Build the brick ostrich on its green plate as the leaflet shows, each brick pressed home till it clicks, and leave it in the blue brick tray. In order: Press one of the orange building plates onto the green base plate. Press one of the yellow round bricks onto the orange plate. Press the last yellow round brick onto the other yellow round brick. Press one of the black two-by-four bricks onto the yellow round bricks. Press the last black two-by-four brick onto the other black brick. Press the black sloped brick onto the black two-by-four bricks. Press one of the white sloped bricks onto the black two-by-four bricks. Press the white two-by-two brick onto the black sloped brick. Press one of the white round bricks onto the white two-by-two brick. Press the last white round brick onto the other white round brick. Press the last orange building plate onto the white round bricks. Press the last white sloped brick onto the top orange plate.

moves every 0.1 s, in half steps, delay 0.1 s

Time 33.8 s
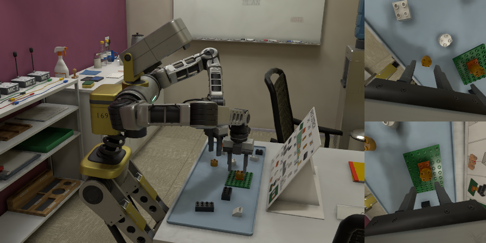C520 R551675597500600500596500474047e515599538 L534675638500600500551500414047e530586702

R444502415500504500500 L500512498
R446504415500510502500
R452502424500534502500
R459502437498560500500e445496450
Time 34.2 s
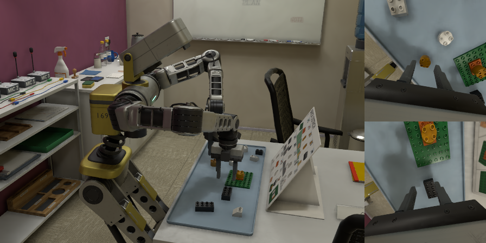C520 R539674578500600500596500470047e502598520 L534678637500600500551500414047e531588700

R465502446498570500500e451496461
R468502451500572502500e452502465
R470502453500572502500
R473500455498572500500
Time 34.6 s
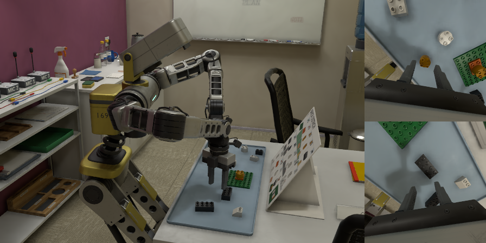C520 R530675566500600500570500428047e489598510 L534678637500600500551500414047e531588700

R471502455498570500500
R470504453500568500500
R471506455500558500500
R474508462500546500500
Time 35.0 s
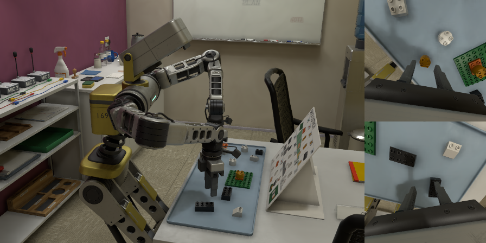C520 R524675555500600500523500403047e478601503 L534678637500600500551500414047e531588700

R482512473500530500500
R489516484500514502500
hold
R500504498498502500500
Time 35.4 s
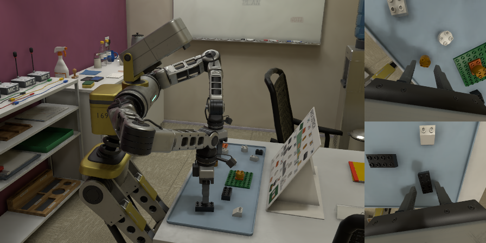C520 R520677549500600500498500400047e470604500 L534678637500600500551500414047e531588700

hold
hold
L500520502
L500540502
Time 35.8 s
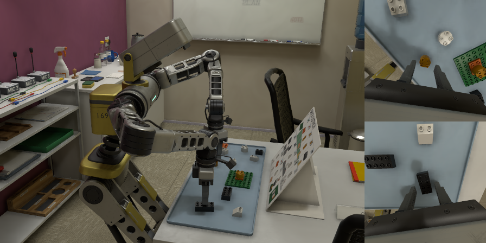C520 R519678549500600500497500400047e470604500 L534678637500600500551500414047e531588700

L502540500
L502530500
L500518500
hold
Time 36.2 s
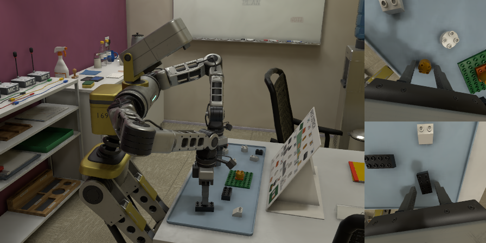C520 R519678549500600500497500400047e470604500 L534686637500600500551500414047e533592699

hold
L500500500500500500460
L500500500500500500460
L500500500500500500460
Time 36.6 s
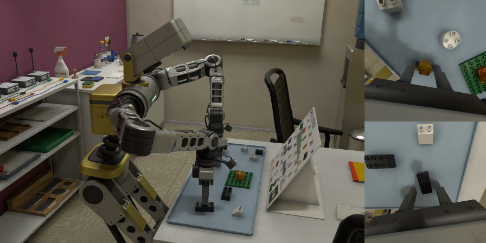C520 R519678549500600500497500400047e470604500 L534687637500600500551500414043e533593698

L500500500500500500490
L500500500500500500490
L500500500500500500490
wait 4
L503480495500496500500
L509462486500492500500
L527460462500476500500
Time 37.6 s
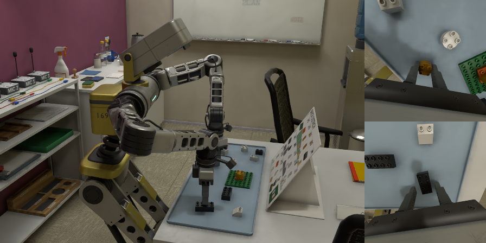C520 R520678549500600500497500400047e470604500 L534685637500600500552500415031e533592698

L543466438500460500500e506486450
R500500500 L550470425500448500500e509494431
L554474422500442500500e506498429
Re500494500 L554480424498442500500
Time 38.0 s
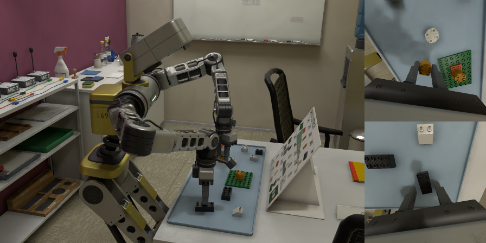C520 R519678549500600500497500400047e470604500 L542677625500600500574500432031e534589689

L553482426500446498500
L546488436500456498500
L536496446500470498500
L522508467500484498500
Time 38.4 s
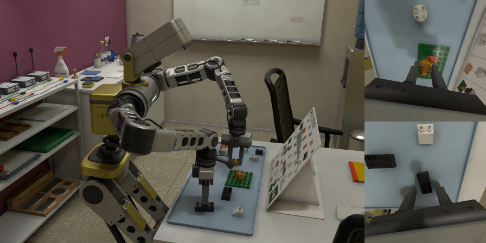C520 R519678549500600500497500400047e470603501 L553673609500600500594500467031e534591673

L511516485
L505516497498500500500
L502510500
hold
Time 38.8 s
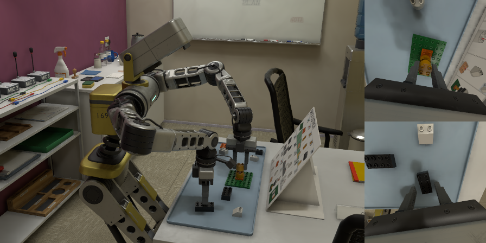C520 R519678549500600500497500400047e470603501 L556676604500600500597500474031e534595668

hold
hold
L498502502
L498504502
L500506502
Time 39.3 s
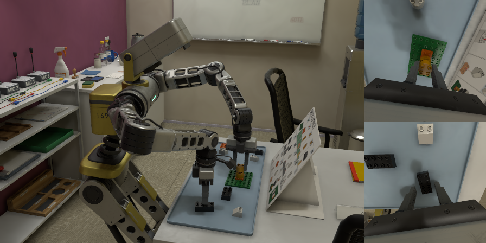C520 R519678549500600500497500400047e470603501 L556676605500600500597500474031e534595668

L500506500
L500506500
hold
L500502500
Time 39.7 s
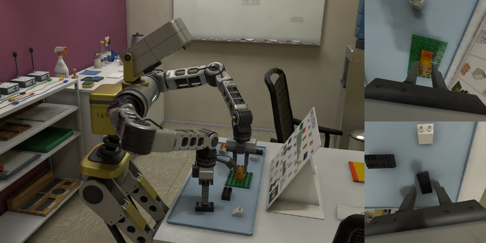C520 R519678549500600500497500400047e470603501 L556678605500600500596500474031e535596668

L500502500
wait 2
L500506500
L500512500
L500514500
L500518500
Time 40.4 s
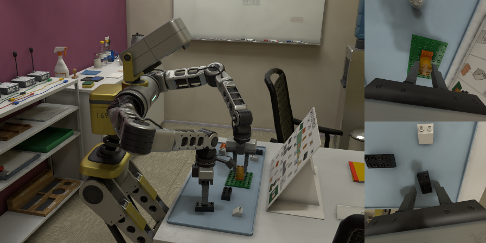C520 R519678549500600500497500400047e470603501 L556678605500600499597500474031e535596668

hold
hold
R500522500 L500506500
R500540500 L498500500500500500516
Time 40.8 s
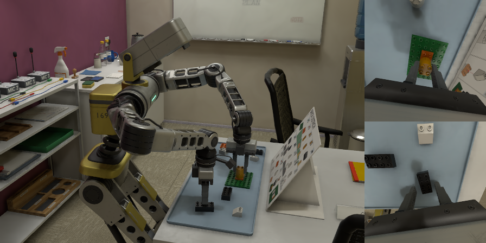C520 R519678549500600500497500400047e470603501 L556679605500600500597500474031e535597668

R500540500
R500530500e504518499
R500518500
hold
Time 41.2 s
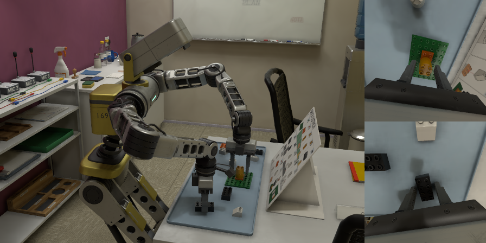C520 R519686549500600500497500400047e472606501 L556679605500600500597500474047e535596668

hold
R500498500500500500460
R500500500500500500460
R500500500502500500460
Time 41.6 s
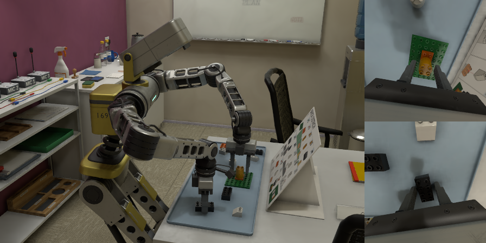C520 R519687549500600500497500400032e472607501 L556679605500600500597500474047e535596668

R500500500500500500490
R500500500500500500490
R500500500500500500490
hold
hold
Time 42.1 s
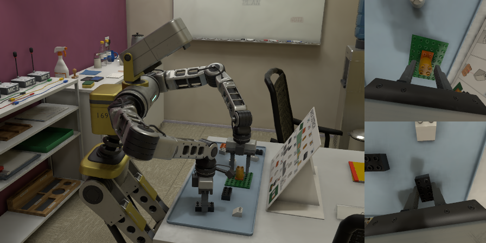C520 R519687549500600500497500400031e472607501 L556679605500600500597500474047e535596668

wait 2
R503478504500496500500 L502478502
R509456513500490500500 L506458509
R524450538500474500500 L515458534
R542458565500458500500 L529470562500502500500
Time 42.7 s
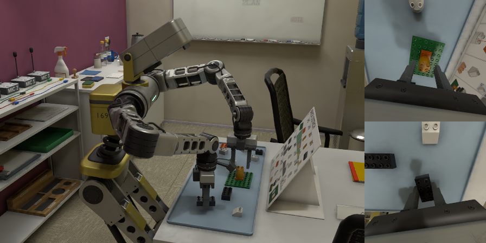C520 R521680551500600500503500400031e472605501 L557673606500600499596500474047e534594670

R555468581500448500500 L538486580500504500500
R556478587500440500500e593476557 L540500588500504500500
R556482587500434500500e589478566 L540508588502504500500
R558482588500432500500e582482571 L542510587502504500500
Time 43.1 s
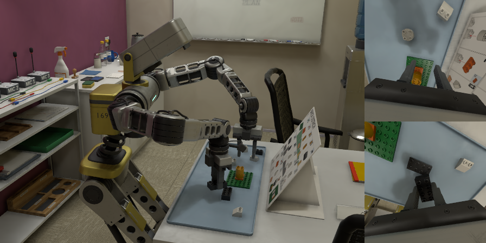C520 R533674569500600499545500410031e490600510 L566670624500600499596499471047e535592683

R559482588502432500500 L542510587500504502500
R558482586502432500500 L542508589500504502500
R556482585500436500500 L542508589500504500500e491506549
R553484583500444498500 L540508588500504500500
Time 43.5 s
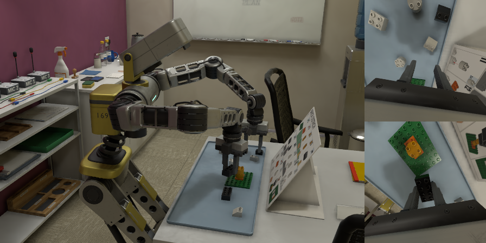C520 R546670588499600500583501444031e507598527 L575672644500600500595500468047e534594696

R548490574502456498500 L542508585500504500500
R538498560502468500500 L538510580500504500500
R526510538500482500500 L532512569
R514518518500492498500 L526512556502502500500
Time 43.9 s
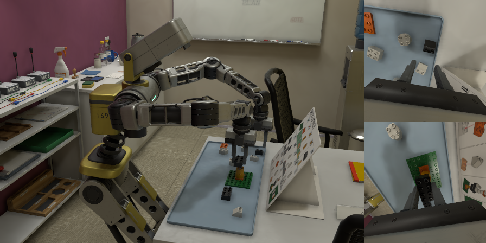C520 R555668603499600500596501472031e517599543 L584675662500600499594500465047e532597706

R505516503 L517516533
R500510500 L509516516
L503510505
hold
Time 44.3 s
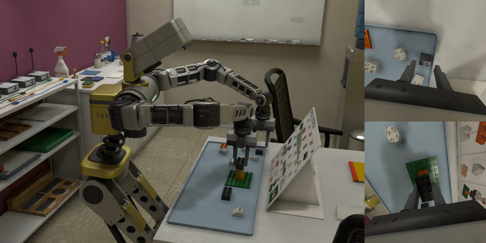C520 R556671605500600500597500474031e518601545 L587678669500600500594500465047e532600708

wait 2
L500500500
hold
R500502500
R500506498
R500506498
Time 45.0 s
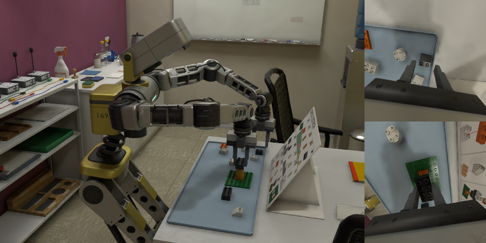C520 R556672604500600500597500474031e518601545 L587678669500600500594500465047e532600708

R500506500
R500506500
R500504500
R500502500
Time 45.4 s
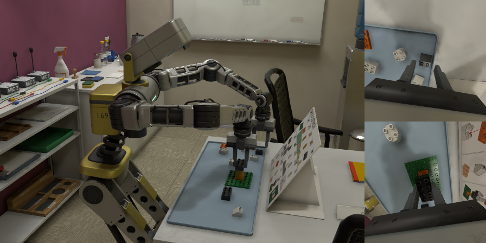C520 R556673604500600500597500474031e518602545 L587678669500600500594500465047e532600708

R500502500
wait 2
R500506500
R500512500
R500516500
R500518500
hold
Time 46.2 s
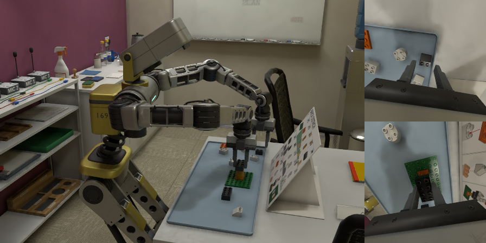C520 R556674604501600500597499474031e518602545 L587678669500600500594500465047e532600708

R500514500
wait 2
R500508500
R500502500500500502515
R500500500
hold
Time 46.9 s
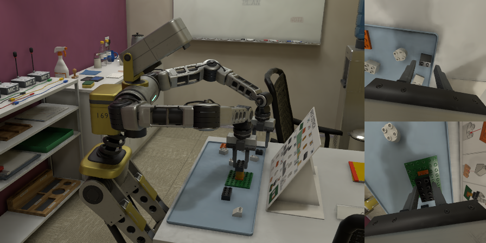C520 R556674604500600500597500474046e519602545 L587678669500600500594500465047e532600708

hold
R500496500
R500478500
R499460494
